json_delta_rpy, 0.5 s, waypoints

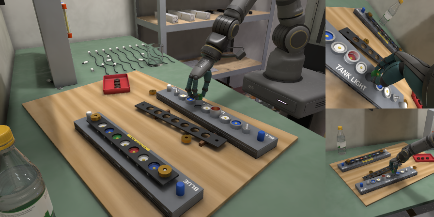R 509 68 79, 0 0 -100, 99 16 0, 17, tips 13 22 104, 18 52 105, 3 52 105. Base. Camera 911 654 411, -38 -80 -47, -90 44 -3

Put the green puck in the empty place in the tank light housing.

{"arm": {"position": {"x": 0.7, "y": 0.4, "z": -8.7}, "grip": 0.04, "thumb": {"thumb_x": 1.1, "thumb_y": 13.7, "thumb_z": -3.5}, "index": {"index_x": -0.6, "index_y": -8.6, "index_z": -2.9}, "middle": {"middle_x": 0.4, "middle_y": -4.9, "middle_z": -2.0}}, "base": {"forward": 0.1, "left": -0.6, "turn_left": 0.0}}
